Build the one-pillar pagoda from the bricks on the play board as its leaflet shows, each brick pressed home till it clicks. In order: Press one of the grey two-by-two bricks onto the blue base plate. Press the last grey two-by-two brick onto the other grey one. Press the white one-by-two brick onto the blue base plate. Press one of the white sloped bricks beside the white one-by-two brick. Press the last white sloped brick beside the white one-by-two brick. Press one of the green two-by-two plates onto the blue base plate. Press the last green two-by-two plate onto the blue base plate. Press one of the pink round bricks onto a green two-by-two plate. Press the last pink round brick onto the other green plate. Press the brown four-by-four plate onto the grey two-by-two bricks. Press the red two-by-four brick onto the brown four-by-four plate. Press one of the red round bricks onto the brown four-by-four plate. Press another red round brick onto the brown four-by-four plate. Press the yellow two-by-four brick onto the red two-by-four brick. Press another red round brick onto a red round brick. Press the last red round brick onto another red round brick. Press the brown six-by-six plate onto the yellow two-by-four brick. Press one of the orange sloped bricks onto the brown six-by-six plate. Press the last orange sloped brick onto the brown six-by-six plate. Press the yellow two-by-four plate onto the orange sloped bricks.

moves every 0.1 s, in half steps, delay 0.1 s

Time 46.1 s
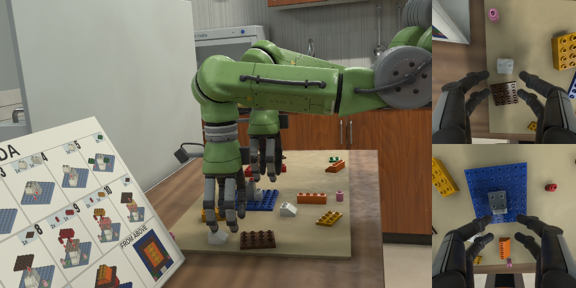C512 R526566510499600500538500592040t518472647i518528647m482527646r482473647e602522517 L500572453500600500525500597049t518533646i518467646m482467646r482533646e575512435

R547498567499566498500m500501500
R554502580499580498500
R558504584502586499500
R561506585502588499500
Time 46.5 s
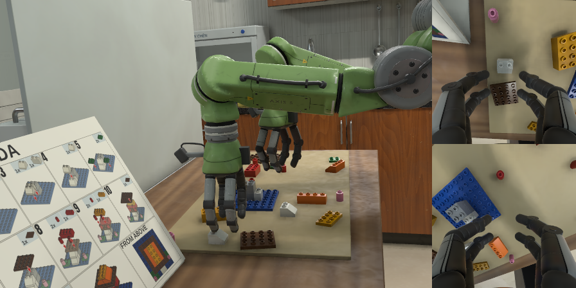C512 R539566528499600500587501550040t518472647i518528647m482528646r482472647e611526522 L500572453500600500525500597049t518533646i518467646m482467646r482533646e575512435

R561506585499590498500
R558506584500590497500
R558506584502592499500
R558506584502594499500
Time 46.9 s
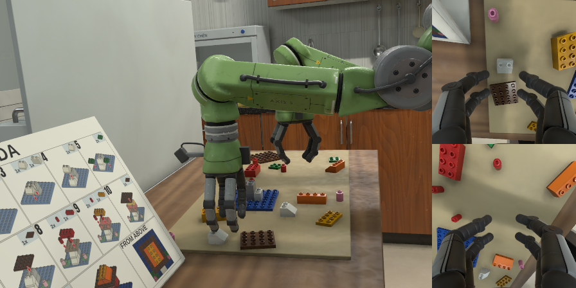C512 R551567547499600500599501483040t518472647i518528647m482528646r482472647e621529526 L500572453500600500525500597049t518533646i518467646m482467646r482533646e575512435

R559504586502596499500
R561504585502596499500
R559504583502596499500
R558506584500596497500
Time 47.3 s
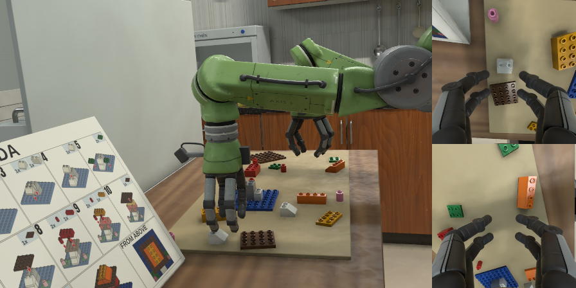C512 R562568563499600500569501427040t518472647i518528647m482528646r482472647e627530527 L500572453500600500525500597049t518533646i518467646m482467646r482533646e575512435

R558506584502596499500
R557506583502594499500
R551506572500584500500
R543506558502568499500
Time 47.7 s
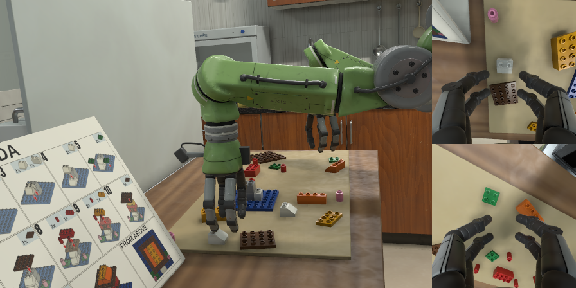C512 R574570580499600499506499400040t518472647i518528647m482528646r482472647e629530530 L500572453500600500525500597049t518533646i518467646m482467646r482533646e575512435

R529506541502546499500
R516508523502528499500
R507506509
R504500502502504499500
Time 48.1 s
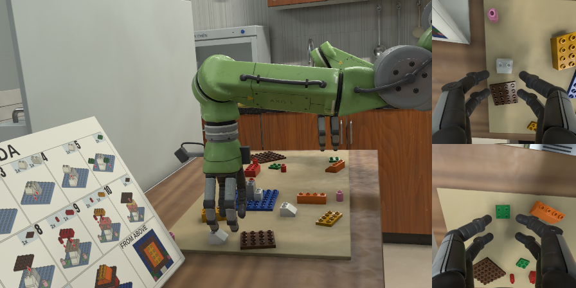C512 R578571586500600500482500402040t518472647i518528647m482528646r482472647e629530532 L500572453500600500525500597049t518533646i518467646m482467646r482533646e575512435

hold
hold
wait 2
R500500497 L500500497
hold
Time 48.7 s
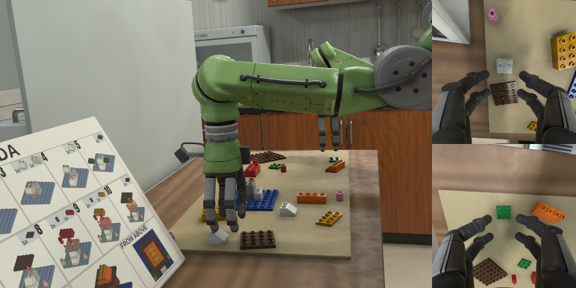C512 R578571586500600500481500402040t518472647i518528647m482528646r482472647e629530532 L500572453500600500525500597049t518533646i518467646m482467646r482533646e575512435

R502498496
hold
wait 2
Rt500498501i500502501m500502501r500498501
Rt500486503i500513503m500513503r500487503
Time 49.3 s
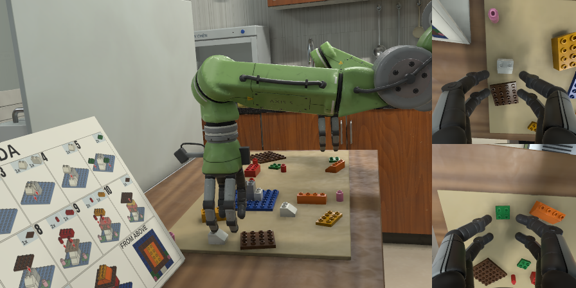C512 R578571586500600500481500402041t518472647i518529647m482528647r482472647e629530532 L500572453500600500525500597049t518533646i518467646m482467646r482533646e575512435

Rt500472503i500529503m500529503r500471503
Rt500465500i500537500m500536500r500461500
Rt500472498i500532497m500532497r500468497
Rt500483497i500519496
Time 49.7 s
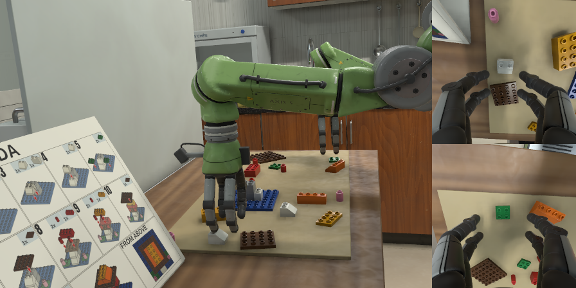C512 R578571586500600500481500402106t518439650i518561650m482560650r482438650e629530532 L500572453500600500525500597049t518533646i518467646m482467646r482533646e575512435

Rt500490497
Rm500503499
Rt500498499
L500498500501500494500
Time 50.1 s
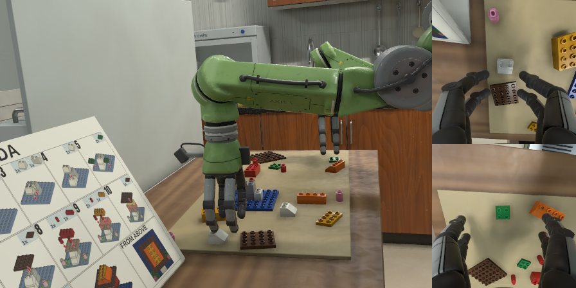C512 R578571586500600500481500402126t518425646i518574647m482573647r482427647e629530532 L500572453500600500525500597049t518533646i518467646m482467646r482533646e575512435

L496498501498500484500
L494504502494500476500
R500500500t500501500 L492516503493500475500
L494520502495500481500
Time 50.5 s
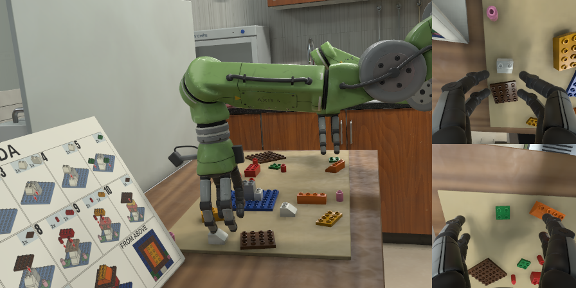C512 R578571586500600500481500402126t518425646i518574647m482574647r482427647e629530532 L499573453513599497525499597049t518533646i518467646m482467646r482533646e564507438

L498516501498500491500
L504512499
L506508498
hold
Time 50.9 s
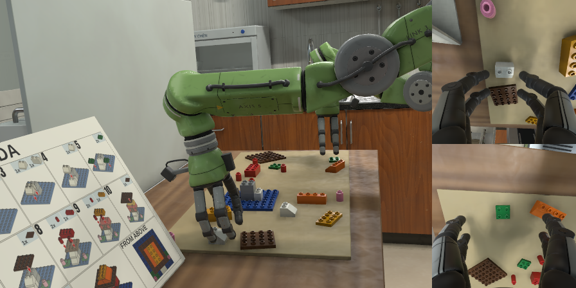C512 R578571586500600500481500402126t518426646i518574647m482574647r482427647e629530532 L499577454520598496524499597049t518533646i518467646m482467646r482533646e562506438

hold
L500500500
hold
L502500499
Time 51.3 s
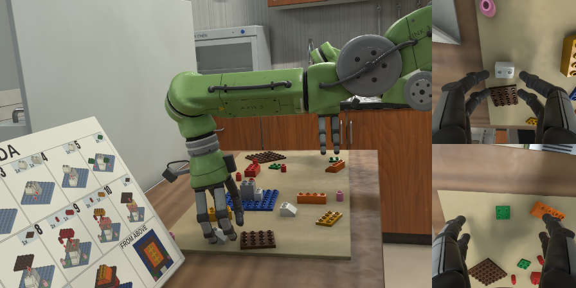C512 R578571586500600500481500402126t518426646i518574647m482574647r482427647e629530532 L499578454519598496524499597049t518533646i518467646m482467646r482533646e561506438

Rt500506500i500494500m500495500r500505499 Lt500495500i500505500m500505500r500495500
R502496499t500512500i500489500m500489500r500510499 L503500498t500489500i500511500m500511500r500489500
R502496499t500512500i500489500m500489500r500511500 Lt500489500i500512500m500512500r500488500
Rt500509500i500489500m500490500r500511500 L502500499t500489500i500512500m500512500r500488500
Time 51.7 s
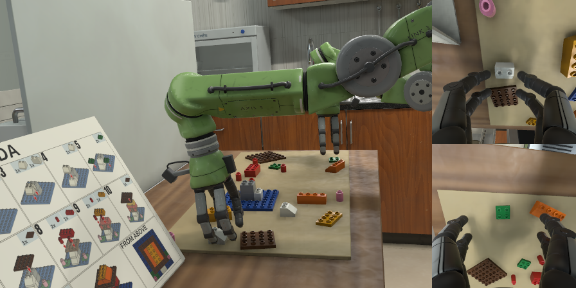C512 R578571586500600500481500402110t518438647i518563647m482563647r482436647e629530532 L499578454519598496524499597031t518523646i518476646m482476646r482524646e562506438

R502498499t500506500i500489500m500489500r500512500 Lt500498499i500503499m500503499r500497499
Rt500504500i500489500m500489500r500511500 Lt500488495i500518493m500516493r500484493
Rt500505500i500489500m500490500r500511500 Lt500478490i500532484m500528485r500472485
Rt500506500i500489497m500489498r500512496 L502496499t500472487i500539479m500532482r500468482
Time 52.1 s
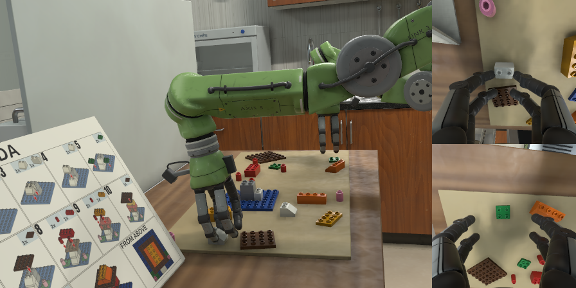C512 R578571586500600500481500402092t518444647i518552647m482552647r482449647e629530532 L499578454519598496524499597026t518521646i518479646m482488643r482511643e561506438

Rt500508500i500489493m500489494r500512492 L502488499t500473487m500520489r500480489
Rt500508500i500488487m500488489r500512487 L503478500t500471486i500540478m500521488r500479488
Rt500509497i500488487m500488486r500512488 L505472504
Rt500509493i500489491m500489490r500511492 L510468513
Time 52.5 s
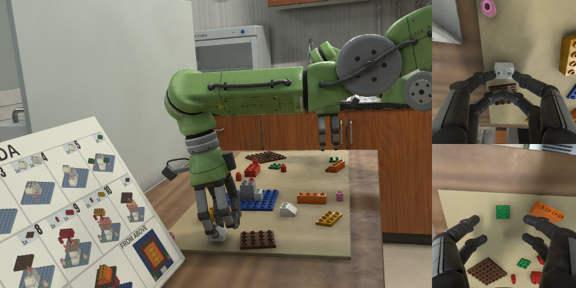C512 R578571586500600500481500402066t518454647i518535637m482536639r482465636e629530532 L499575454519598496524499597025t518520646i518479646m482495640r482505640e562505438

Rt500509490i500489496m500490495r500510497 L519470528
Rt500511487i500491499m500491498r500506499 L532476548
Rt500510491i500495500r500506500 L544480567
Rt500508495i500495500m500494500r500505500 L555482584500498500500
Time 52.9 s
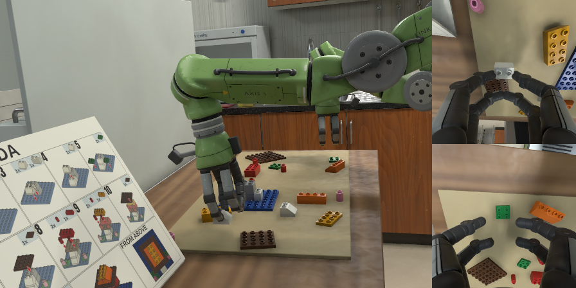C512 R578571586500600500481500402039t518468633i518523631m482524631r482476631e629530532 L504569462519598496524500597025t518520646i518479646m482495640r482505640e567505441

Rt500506499 L561484592
Rt500505500 L562486593
Rt500506500 L561486595
Rt500504499i500498499m500498499r500503499 L561486595
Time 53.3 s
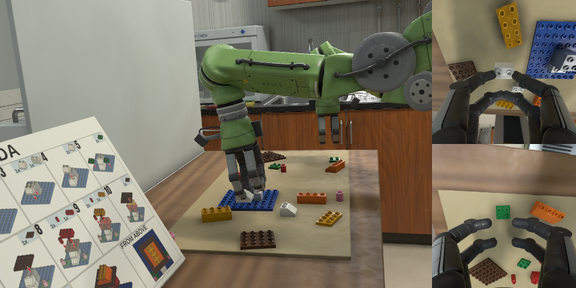C512 R578571586500600500481500402026t518477631i518519631m482520631r482480631e629530532 L519565485518598495524500597025t518520646i518479646m482495640r482505640e573506448

Rt500505498i500493497m500493497r500507497 L556492586
Rt500500499i500499500m500499500r500500499 L549504573
Rt500501501i500502501m500502501r500497501 L536518556502500499500
L524534534
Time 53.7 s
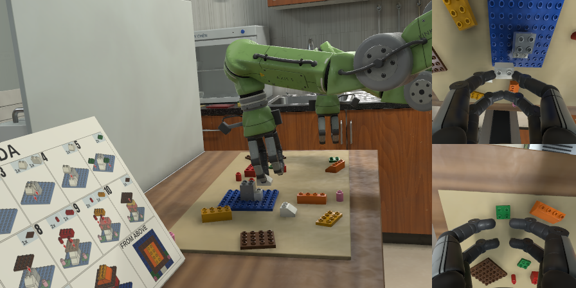C512 R578571586500600500481500402021t518480630i518517630m482517630r482482630e629530532 L529567502519598495524501597025t518520646i518479646m482495640r482505640e576507454

L513536517
L505530504
Ri500501500 L500518497
hold
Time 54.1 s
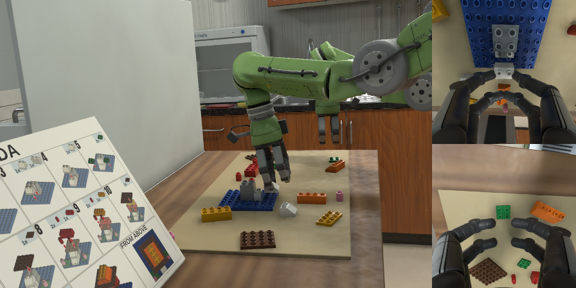C512 R578571586500600500481500402022t518481631i518519631m482519631r482481631e629530532 L531573504519598495524500597025t518520646i518479646m482495640r482505640e576509455

hold
hold
hold
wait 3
L494502499
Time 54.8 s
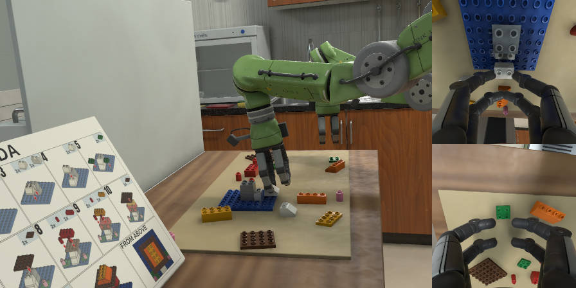C512 R578571586500600500481500402023t518481631i518520631m482519631r482481631e629530532 L530573504519598496524500597025t518520646i518479646m482495640r482505640e576510455

L490506500503498500500
L491506502
L497508500
L500508497
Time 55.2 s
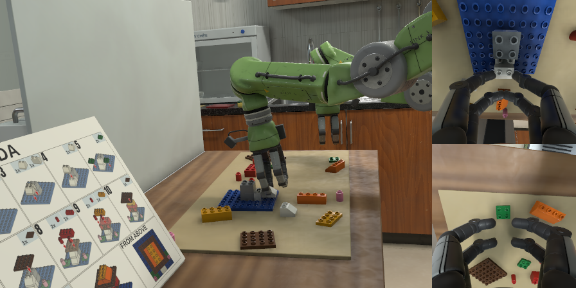C512 R578571586500600500481500402023t518481631i518520631m482519631r482481631e629530532 L529575505519598497523499597025t518520646i518479646m482495640r482505640e575510455

L500506497
hold
L502502499
hold
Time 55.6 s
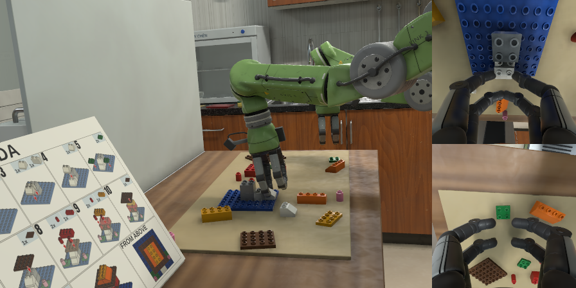C512 R578571586500600500481500402023t518481631i518520631m482519631r482481631e629530532 L529576505519598497523499597025t518520645i518479645m482495640r482505640e575510455

hold
L502508496
L504514495
L504518495
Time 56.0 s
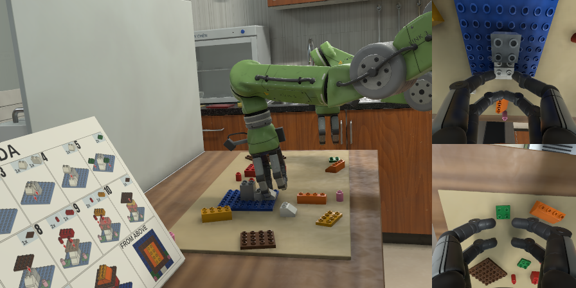C512 R578571586500600500481500402023t518481631i518520631m482519631r482481631e629530532 L529576505519598497523498597024t518520645i518479645m482495640r482505640e575510455

L504520495499500498500
hold
hold
L504510495
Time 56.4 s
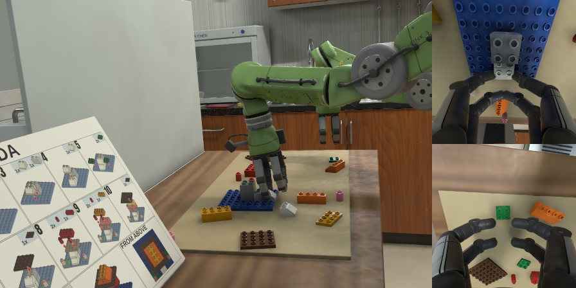C512 R579571586500600500481500402023t518481631i518520631m482519631r482481631e629530532 L529577505518598497523499597024t518519645i518479645m482495640r482505640e575510456

L504504495
L502504496
L502504496
L504504495500500500500
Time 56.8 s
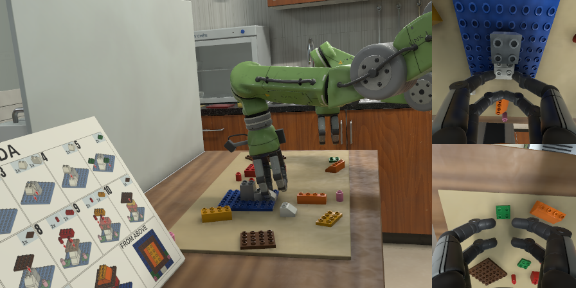C512 R578571586500600500481500402023t518481631i518520631m482519631r482481631e629530532 L529577505519598497523499597024t518520645i518479645m482495640r482505640e575510456

hold
L502504496
Lt500478491i500532486m500517491r500483491
L502502496t500492498i500512497m500506498r500494498
Lt500501500i500500501m500499500r500501500
L502502496t500501500i500499500
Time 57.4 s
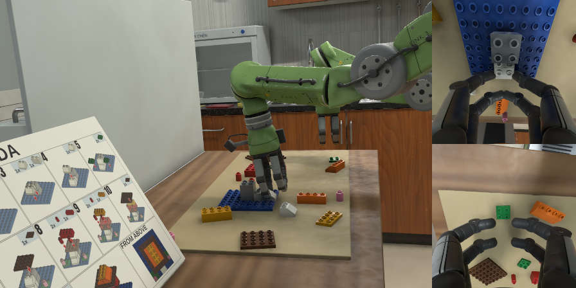C512 R578571586500600500481500402023t518481631i518520631m482519631r482481631e629530532 L529577505518598497523499597027t518521646i518478646m482494641r482506641e575510455

Lt500501499i500499499m500499499r500501499
L502496496t500501500i500498500m500498500r500502500
L502488496t500505500i500494500m500492502r500508502
L500480497t500513500i500488500m500480504r500520504
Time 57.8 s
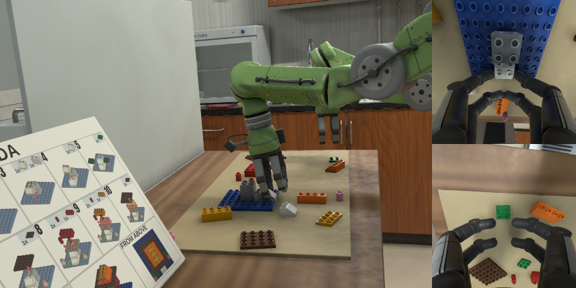C512 R578571586500600500481500402023t518481631i518520631m482519631r482481631e629530532 L529576504519598497523499597033t518524646i518475646m482490641r482510641e575510455

L502474496t500517501i500484501m500474505r500526505
L507476487501502502500t500514501i500486501m500476504r500525504
L512482473502504506500t500507500i500492500m500484502r500516502
L521486448503506510500t500502500
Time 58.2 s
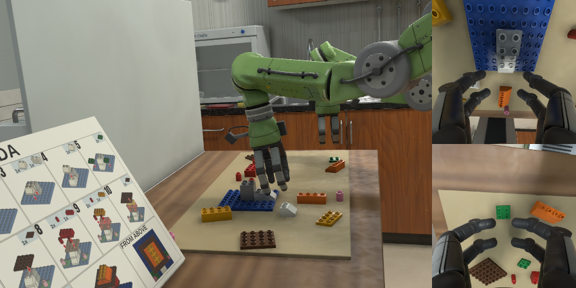C512 R578571586500600500481500402023t518481631i518520631m482519631r482481631e629530532 L530571502516599498524498597067t518542647i518459647m482463647r482538647e578510452

L529488427504508515500m500496500r500504500
L535496417503508518500
L532504420502506519500
L523512442501504514500m500499500
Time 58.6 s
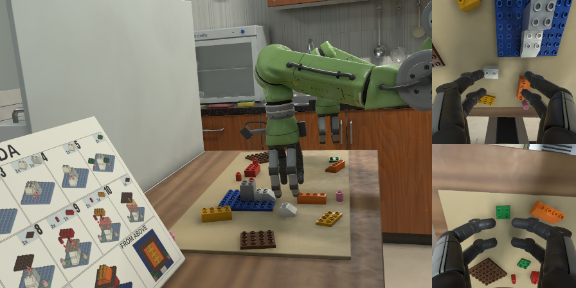C512 R578571586500600500481500402023t518481631i518520631m482519631r482481631e629530532 L536570485503600500529499596068t518542647i518458646m482459647r482541647e594515437

L515516463501504507500
L507512482
hold
hold
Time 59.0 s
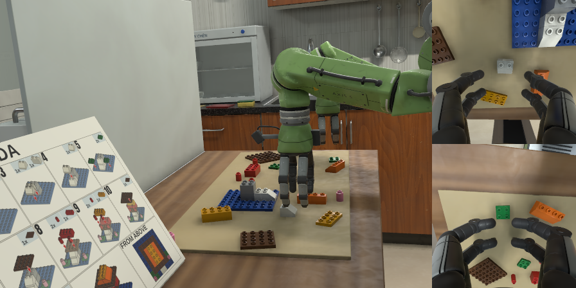C512 R578571586500600500481500402023t518481631i518520631m482519631r482481631e629530532 L537572481500600501531499595068t518542647i518458646m482459647r482541647e598516434

hold
hold
hold
L498518501t500494500i500506500m500506500r500494500
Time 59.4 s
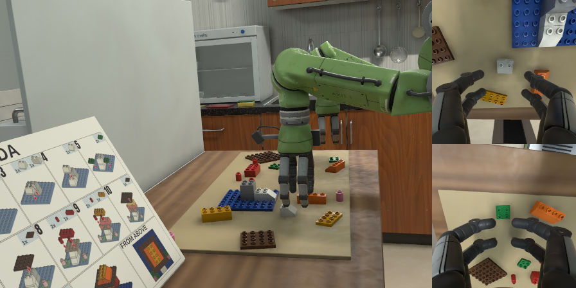C512 R578571586500600500481500402023t518481631i518520631m482519631r482481631e629530532 L538572481500600500531500595068t518542647i518458646m482459647r482541647e598516434

L495536504498500501500t500489500i500511500m500511500r500489500
L497532502t500488500i500512500m500512500r500488500
L500516500t500488500i500512500m500512500r500488500
L502506499t500488500i500512500m500512500r500488500
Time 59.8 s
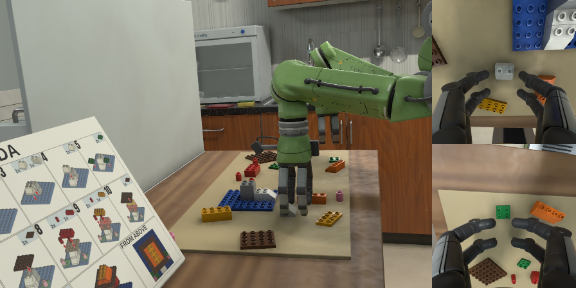C512 R578571586500600500481500402023t518481631i518520631m482519631r482481631e629530532 L537579482500600499531501595038t518526647i518472646m482473647r482527647e598518434

Lt500487500i500512500m500512500r500488500
Lt500494500i500512500m500511500r500489500
Lt500500499i500499500m500505500r500495500
Lt500492497i500509497m500506498r500494498
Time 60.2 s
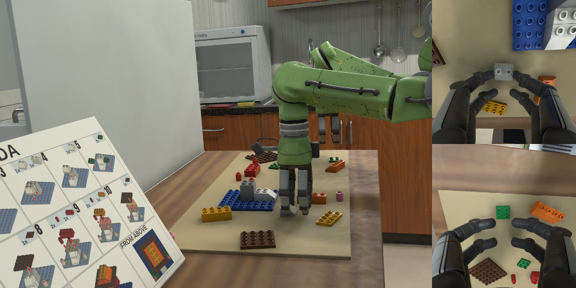C512 R578571586500600500481500402023t518481631i518520631m482519631r482481631e629530532 L537579481500600500531500595028t518522647i518477648m482484647r482517647e598518434

L502498499t500480493i500524490m500520491r500480491
L502496499t500471487i500539480m500532481r500468481
L502492499t500470484i500543475m500530480r500470480
L500484497t500471485i500543476m500524484r500476484
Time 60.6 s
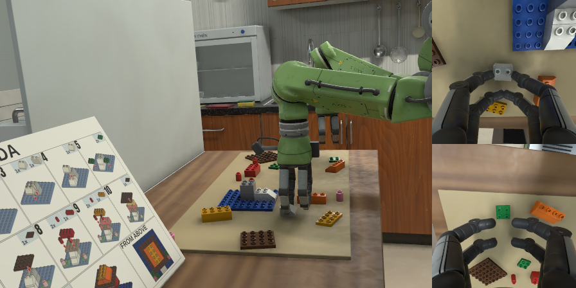C512 R578571586500600500481500402023t518481631i518520631m482519631r482481631e629530532 L537578482500600500531500595025t518518646i518477647m482495641r482505641e598518434

L500476500t500472486i500542477m500523486r500477486
L497470510i500543476m500524485r500476485
L490466523
L480466546500496500500
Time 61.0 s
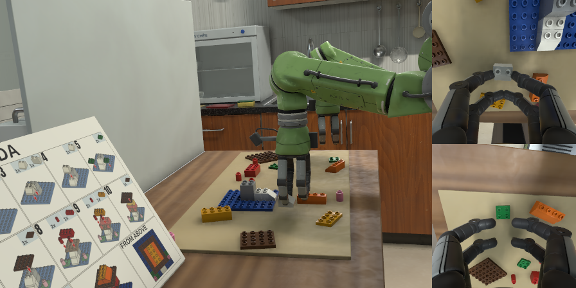C512 R578571586500600500481500402023t518481631i518520631m482519631r482481631e629530532 L536572484500600500531500595025t518518646i518477647m482495641r482505641e596516436

L470466569500494500500
L467478579502492499500
L469492575502492499500
L476504554501494502500
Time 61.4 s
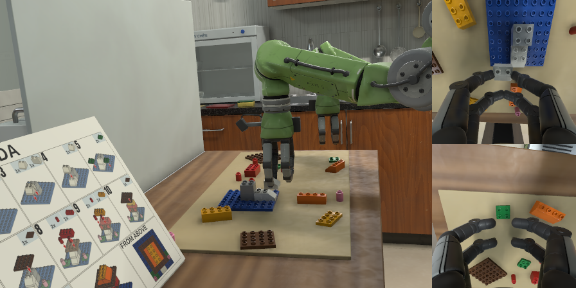C512 R578571586500600500481500402023t518481631i518520631m482519631r482481631e629530532 L529568500500600499526500597025t518518646i518477647m482495641r482505641e585513448

L487510533501496502500
L494508512
L500502500t500485492i500521489m500524486r500476486
Lt500488495i500515494m500519491r500481491
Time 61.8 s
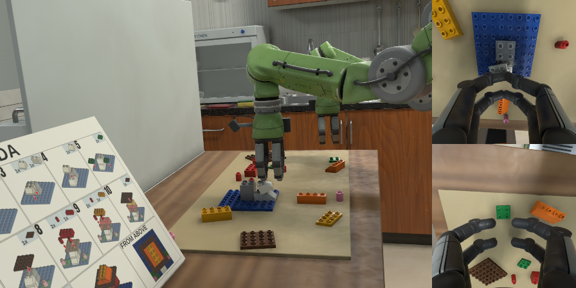C512 R578571586500600500481500402023t518481631i518520631m482519631r482481631e629530532 L527569505500600500524500597000t518505642i518495641m482495642r482505642e582512451

Lt500509505i500489507m500490505r500510505
Li500490506r500509505
hold
Li500492503
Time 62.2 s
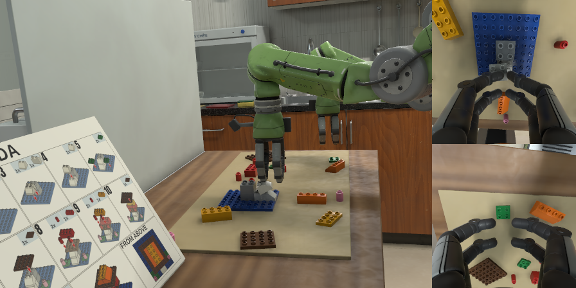C512 R578571586500600500481500402023t518481631i518520631m482519631r482481631e629530532 L527569505500600500524500597006t518514646i518491645m482487646r482513646e582512451

L502502496t500506500i500487503m500494501r500506500
L504502492t500511500i500479503m500489501r500511500
L506502488t500515500i500472501m500485500r500516500
L507502482500502500500t500516500i500469499m500483500r500518500
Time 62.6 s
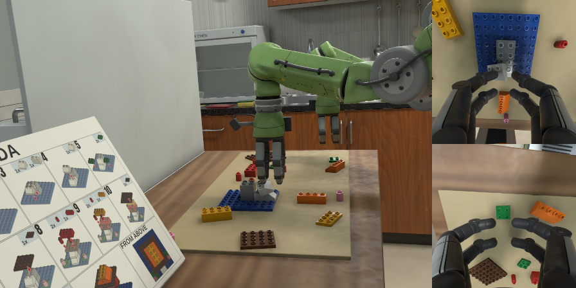C512 R578571586500600500481500402023t518481631i518520631m482519631r482481631e629530532 L527569504500600500524500597037t518525647i518472647m482476647r482523647e583512450

L508498478500504500500t500517500i500483499m500482500r500518500
L512500473i500494500r500513500
L514500472500502500500i500501501
L514500472500504500500
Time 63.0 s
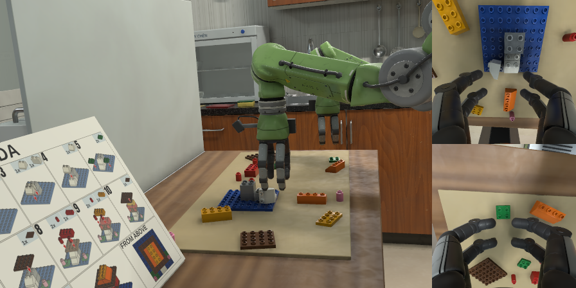C512 R578571586500600500481500402023t518481631i518520631m482519631r482481631e629530532 L529569499500600500526500596069t518541647i518456647m482460647r482541647e586514446

L512502470i500502500
L512502470500502500500
L514504472500502500500
L514504472500502500500
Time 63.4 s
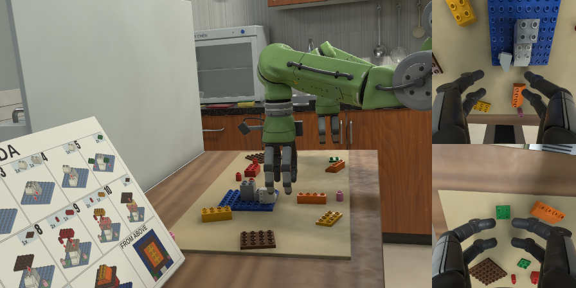C512 R578571586500600500481500402023t518481631i518520631m482519631r482481631e629530532 L532570492499600500529500596067t518542647i518458647m482459647r482542647e590515442

L512504470499504498500
L514504472
L514506472500502500500
L512506470500502500500
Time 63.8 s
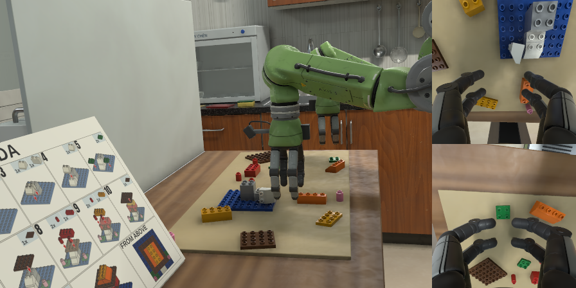C512 R578571586500600500481500402023t518481631i518520631m482519631r482481631e629530532 L535571487500600500530500595067t518542647i518458647m482459647r482542647e594516438

L512506473500502500500
L511504479
L509504483
L504504489
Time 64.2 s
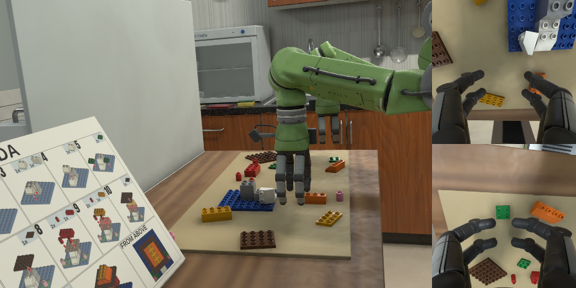C512 R578571586500600500481500402023t518481631i518520631m482519631r482481631e629530532 L537572482500600500531500595067t518542647i518458647m482459647r482542647e597516435

L502504493
L502502496
L503500498500502500500
hold
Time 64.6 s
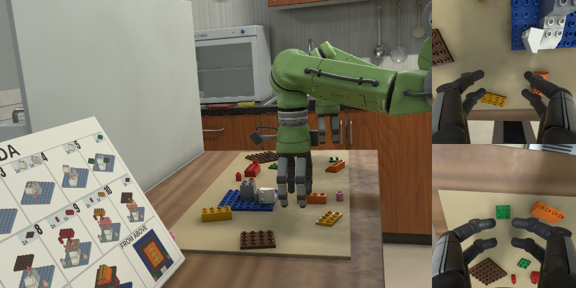C512 R578571586500600500481500402023t518481631i518520631m482519631r482481631e629530532 L537573481500600500532500595067t518542647i518458647m482459647r482542647e598516434

hold
L498488501500492500500t500494500i500506500m500506500r500494500
L494476505500482500500t500489500i500511500m500511500r500489500
L489470509500466500500t500496499i500506499m500506499r500494499
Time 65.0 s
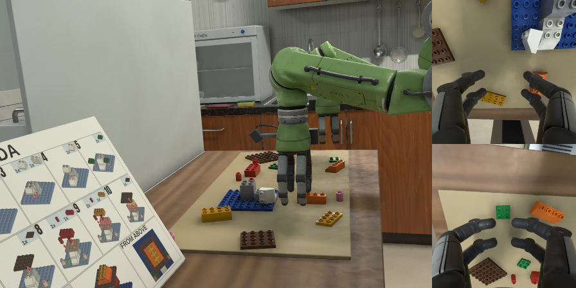C512 R578571586500600500481500402023t518481631i518520631m482519631r482481631e629530532 L536570482500600500526500597057t518536647i518463647m482464647r482537647e597516435

L484470512500450500500t500486497i500521496m500521496r500479496
L478480517500434500500t500496500i500503500m500503500r500497500
L473490521500424500500t500493500i500509499m500509499r500491499
L472496522500418500500t500503502i500495502m500494502r500505502
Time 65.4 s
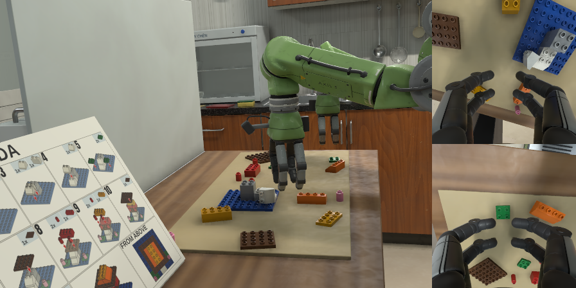C512 R578571586500600500481500402023t518481631i518520631m482519631r482481631e629530532 L530566487500600500471500596035t518527646i518475645m482476646r482525646e591515439

L472498522500418500500r500504501
L473500521500418500500t500503500m500495501
L475500520500420500500
L476502518501430502500
